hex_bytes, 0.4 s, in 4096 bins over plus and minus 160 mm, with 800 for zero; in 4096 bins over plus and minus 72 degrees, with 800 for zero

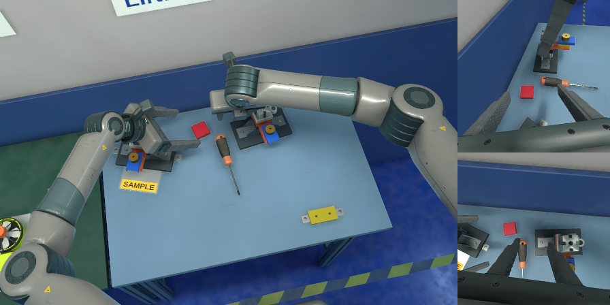R -15 976 582, -9 95 30, 99 5 15, 60. L -149 1002 554, 58 72 38, 56 0 -83, 104. Base. Camera 1123, -3 90 43, 100 3 0

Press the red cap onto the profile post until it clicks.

8A2507A6986197271E86F6C46A93E18977C27562F6800800800
